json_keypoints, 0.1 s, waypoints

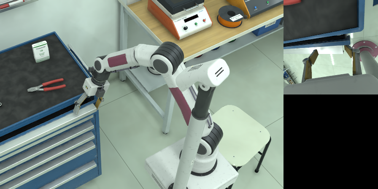R 484 301 80, 5 34 -94, 1 -94 -34, 104. Camera -554 776 1560, 51 -39 -77, -55 -83 5
{"arm": {"points": [478.4, 260.2, 193.0, 483.3, 359.4, 101.5, 485.0, 243.0, 59.2]}}

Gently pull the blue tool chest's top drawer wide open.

{"arm": {"points": [477.1, 262.9, 188.9, 482.1, 361.4, 96.7, 483.8, 244.7, 55.3]}}
